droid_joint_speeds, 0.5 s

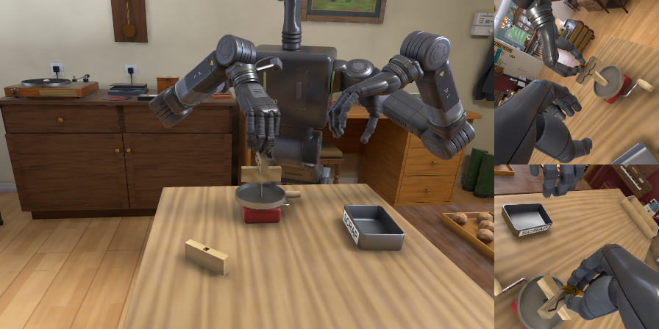R joints 82 12 -53 95 60 -88 19, 523 57 932, 0 0 -100, 64 77 0, 10, tips 15 31 125, 21 56 126, 4 56 126, -12 55 122, -28 57 110. L joints 61 51 -15 111 92 -90 -35, 487 240 972, 30 -7 -95, -25 96 -15, 44, tips 15 -18 124, 21 -76 125, 4 -76 125, -12 -77 122, -27 -79 109. Torso joints 180. Base. Camera 1227 259 1153, -89 -30 -34, -33 94 3

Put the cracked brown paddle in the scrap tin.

[0.02, -0.01, 0.01, -0.01, 0.01, -0.02, 0.00, 1.00, 0.000, 0.019, -0.004, -0.002, -0.014, -0.002, 0.000, -0.002, -0.003, 0.000, -0.009, -0.001, 0.002, -0.008, 0.000, 0.00, 0.00, 0.00, 0.00, 0.00, 0.00, 0.00, 0.54, 0.000, 0.000, 0.000, 0.000, 0.000, 0.000, 0.000, 0.000, 0.000, 0.000, 0.000, 0.000, 0.000, 0.000, 0.000, 0.000, 0.000, 0.000, 0.000]
